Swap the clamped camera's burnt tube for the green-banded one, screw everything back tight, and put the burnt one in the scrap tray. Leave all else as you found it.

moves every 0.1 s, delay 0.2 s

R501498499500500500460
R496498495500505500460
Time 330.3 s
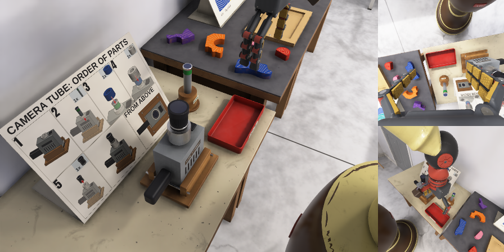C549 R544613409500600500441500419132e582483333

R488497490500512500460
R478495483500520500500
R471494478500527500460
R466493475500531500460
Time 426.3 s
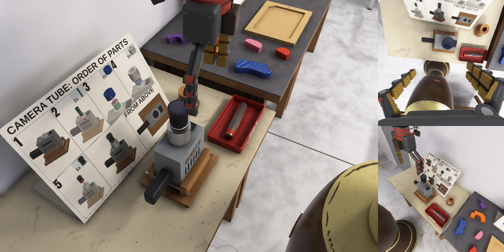C549 R506598359500600500532500595132e583476312

done
